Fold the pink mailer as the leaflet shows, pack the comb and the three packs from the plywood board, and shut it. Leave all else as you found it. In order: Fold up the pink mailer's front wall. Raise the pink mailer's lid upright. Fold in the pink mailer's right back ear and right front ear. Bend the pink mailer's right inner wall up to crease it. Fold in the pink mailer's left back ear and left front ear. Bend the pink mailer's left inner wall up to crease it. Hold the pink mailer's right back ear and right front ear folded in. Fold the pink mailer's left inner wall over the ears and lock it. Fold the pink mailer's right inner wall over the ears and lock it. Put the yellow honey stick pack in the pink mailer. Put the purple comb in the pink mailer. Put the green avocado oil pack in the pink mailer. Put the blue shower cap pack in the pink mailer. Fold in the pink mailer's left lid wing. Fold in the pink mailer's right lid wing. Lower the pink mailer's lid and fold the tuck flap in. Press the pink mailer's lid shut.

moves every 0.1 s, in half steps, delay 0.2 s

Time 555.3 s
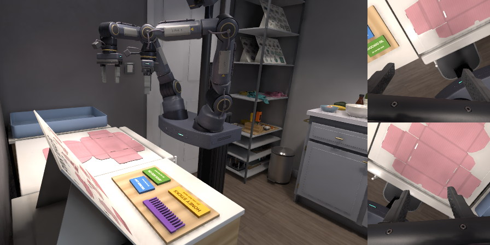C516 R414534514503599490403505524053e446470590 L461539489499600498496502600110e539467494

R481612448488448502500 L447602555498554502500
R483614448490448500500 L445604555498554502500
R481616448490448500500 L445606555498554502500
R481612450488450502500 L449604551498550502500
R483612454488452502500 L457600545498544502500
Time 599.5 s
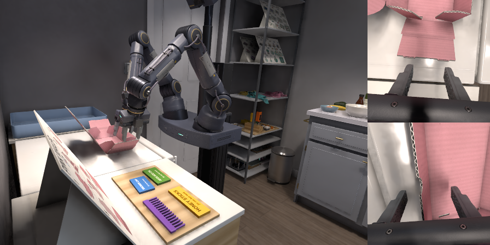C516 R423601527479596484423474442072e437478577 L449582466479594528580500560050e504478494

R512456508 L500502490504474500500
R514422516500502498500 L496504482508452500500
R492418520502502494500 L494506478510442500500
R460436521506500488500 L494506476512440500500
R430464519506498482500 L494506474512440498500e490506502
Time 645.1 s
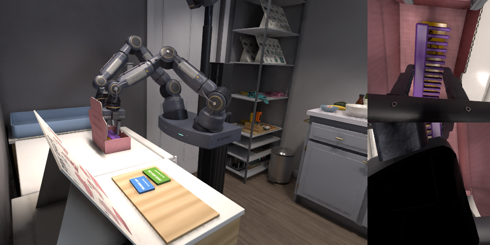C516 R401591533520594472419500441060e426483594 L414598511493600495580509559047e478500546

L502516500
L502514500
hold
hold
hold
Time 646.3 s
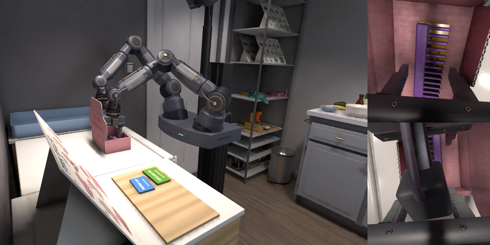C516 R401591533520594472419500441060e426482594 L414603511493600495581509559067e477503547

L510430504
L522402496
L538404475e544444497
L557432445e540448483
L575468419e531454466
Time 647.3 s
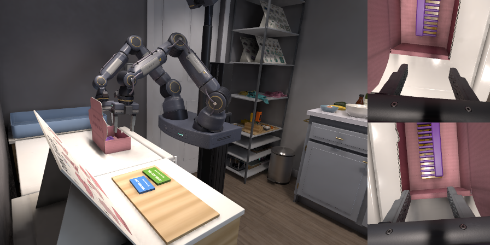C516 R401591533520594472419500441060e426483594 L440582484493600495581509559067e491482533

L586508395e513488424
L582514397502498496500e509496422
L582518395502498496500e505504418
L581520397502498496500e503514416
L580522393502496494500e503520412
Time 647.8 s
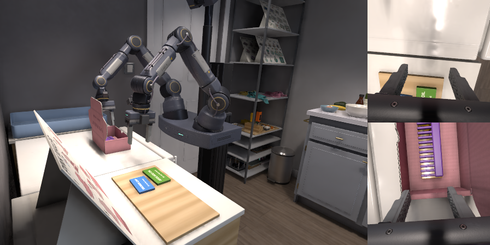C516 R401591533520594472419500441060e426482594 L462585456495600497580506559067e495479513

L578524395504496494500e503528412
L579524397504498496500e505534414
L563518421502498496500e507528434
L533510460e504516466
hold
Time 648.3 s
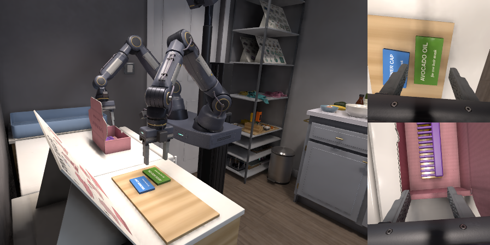C516 R401591533520594472419500441060e426482594 L481591431499600500579501561067e496485494

hold
hold
hold
L500498502
L498498504
hold
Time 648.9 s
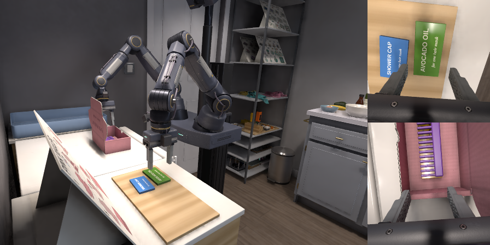C516 R401591533520594472419500441060e426482594 L483592428500600500579500562067e497486490

hold
hold
L488514518
L473528536
L467534544
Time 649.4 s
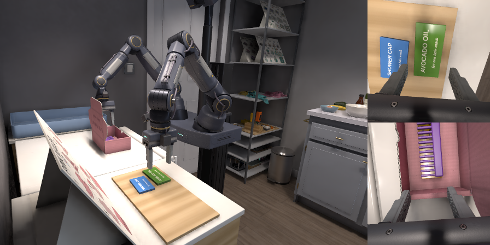C516 R401591533520594472419500441060e426482594 L482593430500600500579500562067e496487491

L469532540
L478530530
L488528518e482516504
L496524508e486516498
L500520504e490514492
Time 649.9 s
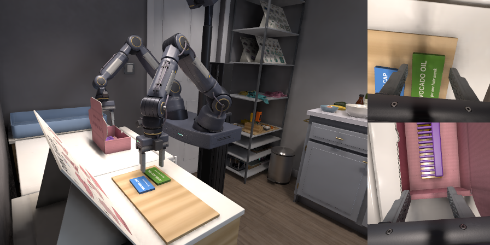C516 R401591533520594472419500441060e426482594 L475601438500600500579500562067e492489494

L502512502e494508492
L502504500e498504496
Le500502498
hold
L500498500500502500483
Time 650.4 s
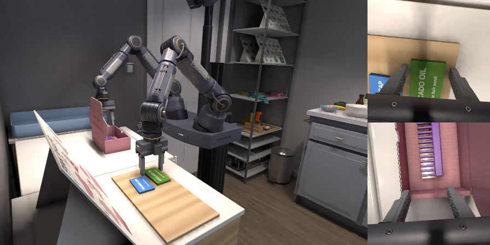C516 R401591533520594472419500441060e426482594 L474605439500600500579500562067e490491493

hold
hold
hold
hold
hold
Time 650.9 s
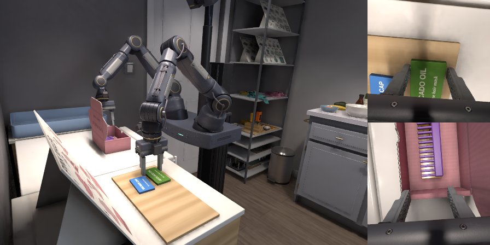C516 R401591533520594472419500441060e426482594 L474605439500600500579500561055e490491493

L502492502
L498462506
L490430514
L475420536500500502500e515460556
L455426557498500502500e509464570
L437450577498502504500e501476574
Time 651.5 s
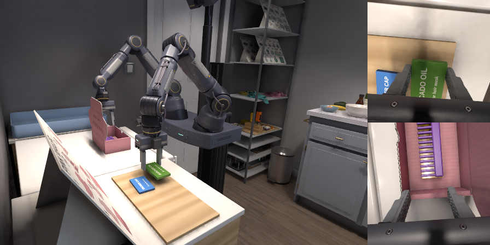C516 R401591533520594472419500441060e426482594 L473595441500600500579500561054e493485500

L425470591496502504500e493488576
L419482597496502504500e489496578
L415484601496502504500e487502576
L419488599498502506500e489506570
L419490601e487512570
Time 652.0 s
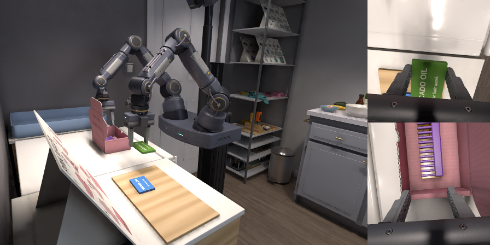C516 R401591533520594472419500441060e426482594 L456585461496600497580505560054e492481517

L421490601498502504500e485518568
L423492599e485522564
L423496603e483528560
L423498601e481534552
L422498605e479538550
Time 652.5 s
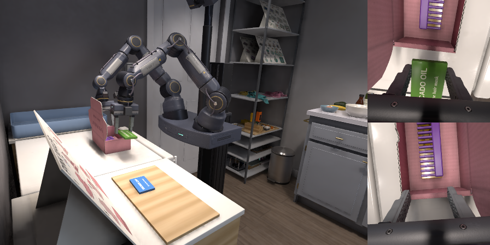C516 R401591533520594472419500441060e426482594 L434582488493600495581509559054e489484536

L427502599e477540544
L439518581e474542532
L453530559e474542520
L474522532
L492506510
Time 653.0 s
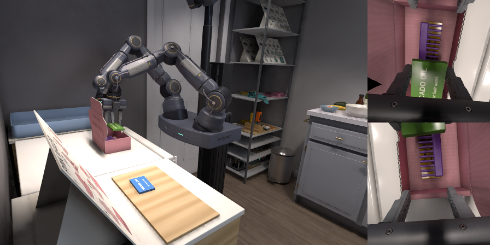C516 R401591533520594472419500441060e426482594 L413585515493600495581508559054e482497550

hold
hold
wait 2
L504498498
L504498496
hold
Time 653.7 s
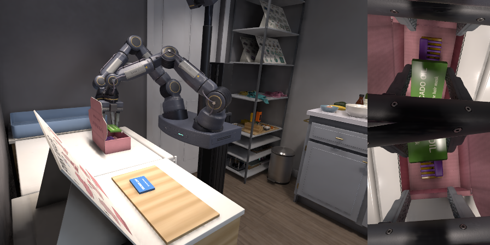C516 R401591533520594472419500441060e426482594 L410587518493600495581509559054e481498550

hold
hold
L500530498
L498558498
L500562496
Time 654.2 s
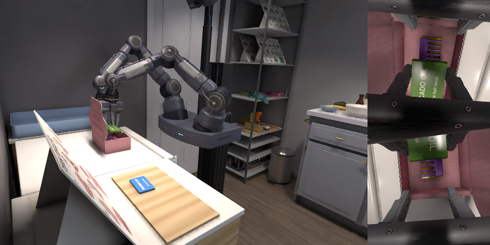C516 R401591533520594472419500441060e426482594 L411587518493600495581509559054e481498550

L500542498
L502528500
L502520500
hold
hold
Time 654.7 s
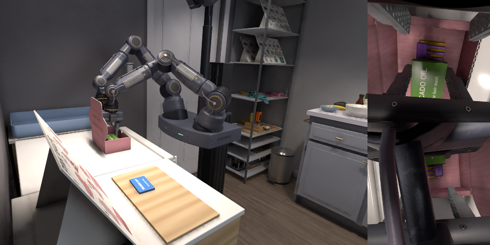C516 R401591533520594472419500441060e426482594 L410600517493600495581509559054e477504549

hold
L502498500500500500513
hold
hold
hold
L506474502e508492508
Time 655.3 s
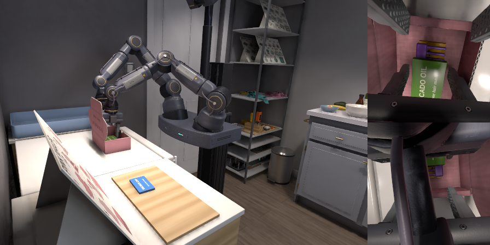C516 R401591533520594472419500441060e426482594 L410601517493600495581509559067e477504549

L510430506e526468512
L526408492e536448503
L547418461
L567446431
L579476411e529452462
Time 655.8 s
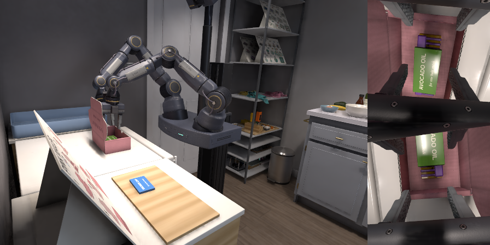C516 R401591533520594472419500441060e426482594 L414587516493600495581509559067e481498550

L585494401e523462456
L588500395e521464448
L586500397e521468442
L586500395e519472436
L582502393e517478430
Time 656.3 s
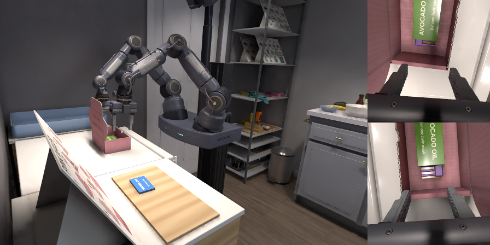C516 R401591533520594472419500441060e426483594 L435582491493600495581509559067e490485539

L576504391500502498500e511486424
L570508387e503498418
L562512383500502496500e497508414
L554514379502502496500e493520408
L548518375502502496500e491532404
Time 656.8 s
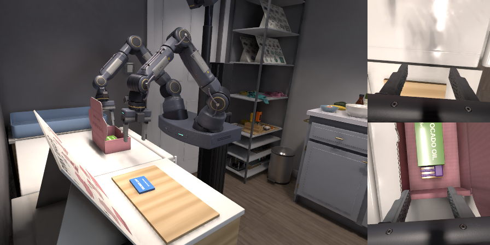C516 R401591533520594472419500441060e426482594 L456584459494600496582507557067e493480515

L546520377502502496500e491540406
L544520375502502496500e495548404
L542520379502504496500e499554404
L544520379502504496500e503560404
L535516405502502498500
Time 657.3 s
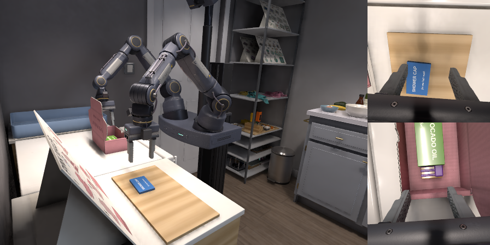C516 R401591533520594472419500441060e426483594 L468590425499600499583502555067e492491489

L517508454
hold
L500496504498500500500
hold
hold
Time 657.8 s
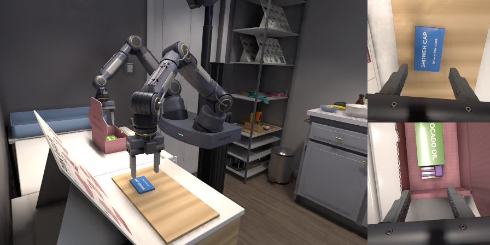C516 R401591533520594472419500441060e426482594 L473592412500600500584500554067e493497479

L492522512
L484546522
L484548522
L492538514
L496530508
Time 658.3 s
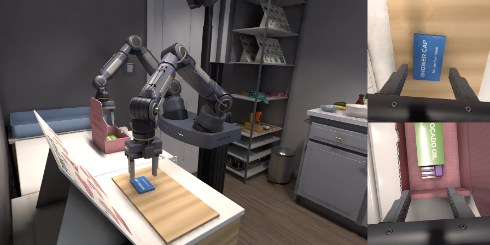C516 R401591533520594472419500441060e426482594 L470599416500600500584500555067e491500480

L500524504
L502512502
L502504500
hold
hold
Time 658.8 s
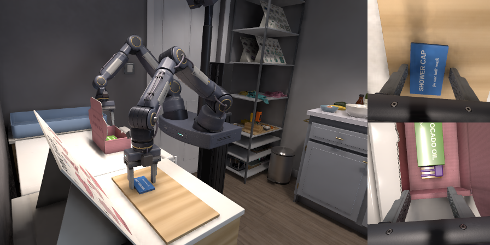C516 R401591533520594472419500441060e426482594 L470605417500600500584500555067e489502479

hold
hold
L500498502
Le492504506
L500498502
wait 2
L502500502500502500483
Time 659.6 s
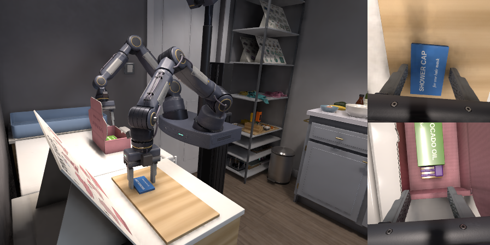C516 R401591533520594472419500441060e426482594 L469604417500600500584500555067e489503480

hold
hold
hold
hold
hold
L500492502
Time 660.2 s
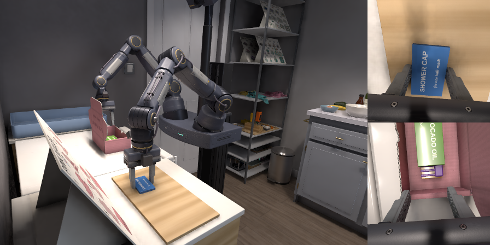C516 R401591533520594472419500441060e426482594 L470605417500600500584500554054e489503479

L496462506
L492430514
L485418536498498500500
L475428560498498502500e505450562
L463452587498498502500e497456574
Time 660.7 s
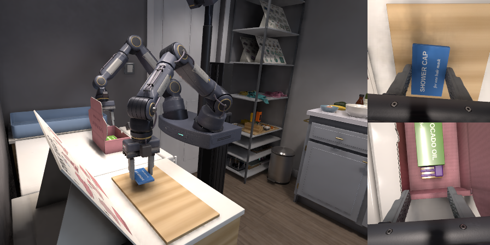C516 R401591533520594472419500441060e426482594 L468593420500600499584501554054e491495485

L456472607498496504500e495460584
L454484615498496504500e495466584
L454486617498496504500e499472586
L452486617498498504500e499476586
L452488615498498504500e501484584
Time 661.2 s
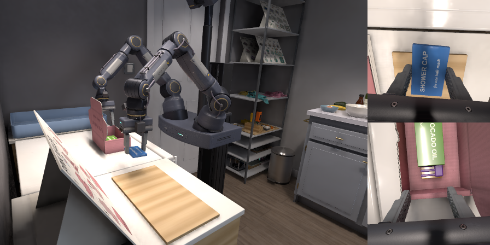C516 R401591533520594472419500441060e426482594 L456585447496600497582505557054e491484507

L448490613498498504500e499492580
L444492609e497500576
L438492607500498502500e491508572
L435494603e489516568
L431496603e487522562
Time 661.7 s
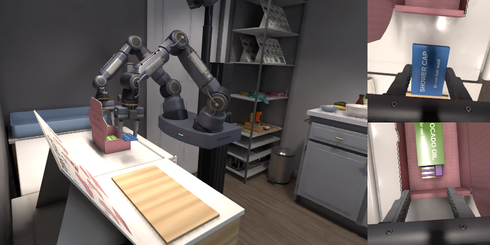C516 R401591533520594472419500441060e426482594 L441582477493600495581508558054e490482529

L429500601e483528556
L425500601e481532552
L427502597e479536546
L439516581e477538536
L455530557
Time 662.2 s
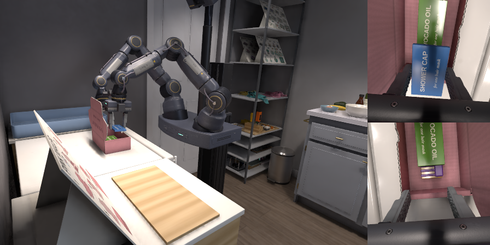C516 R401591533520594472419500441060e426482594 L421582504494600495581508559054e486490545

L478522528
L494508508
hold
hold
hold
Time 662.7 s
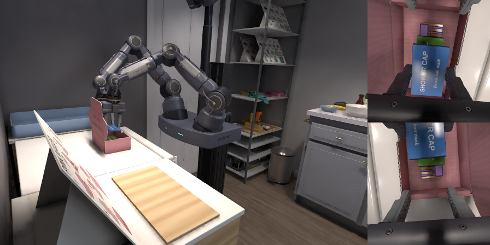C516 R401591533520594472419500441060e426482594 L415587512493600495581508558054e482495548

hold
hold
L504498498
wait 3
L500528498
L496554496
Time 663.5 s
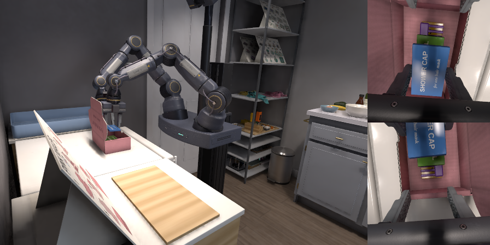C516 R401591533520594472419500441060e426482594 L415587512493600495581508558054e482495547

L498550496
L500532498
L502520500
L502516500
L502510500e496510506
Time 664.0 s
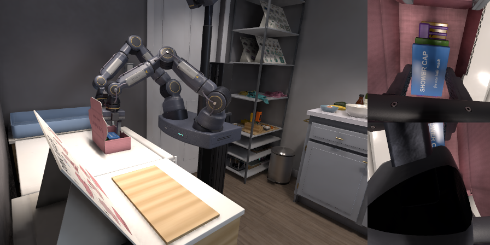C516 R401591533520594472419500441060e426482594 L414597511493600495581508558054e479499546

hold
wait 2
L502498500500500500510
L502498500500500500508
hold
hold
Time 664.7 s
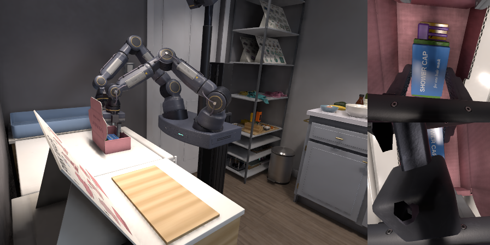C516 R401591533520594472419500441060e426482594 L414599511493600495581508558054e478501547

hold
hold
L504474500
L508432502
L520408494504500504500
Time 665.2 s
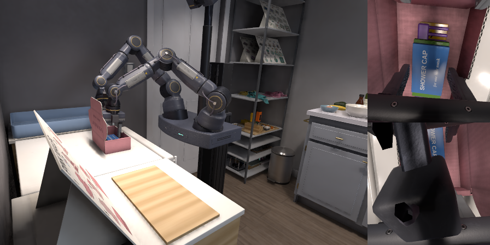C516 R401591533520594472419500441060e426482594 L414598511493600495581508558062e478501547

L534408474510500506500e544436473
L549432445518500508500e541438443
L561464421526502512500e539442409
L569486405532502516500e536450383
L569492407532502516500e536464379
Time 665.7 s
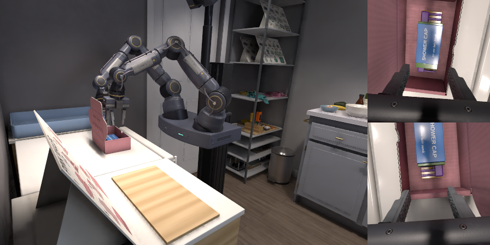C516 R401591533520594472419500441060e426483594 L424578501487599508581506559062e490484535

L569492405534500518500e536476373
L563492405534502518500e530494376
L531492406534502520500e514520380
L479492416532502522500e488548388
L439494427530500524500e473570398
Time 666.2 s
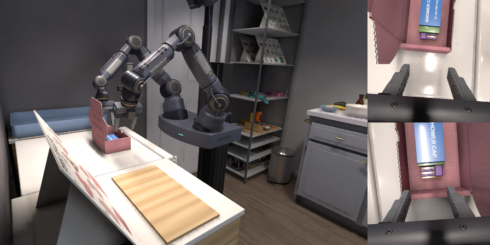C516 R401591533520594472419500441060e426482594 L439576478473590535581501559062e497478509

L421494433530500526500e467584406
L417496449528500524500
L414496473524500520500
L432496493516500516500
L468496502
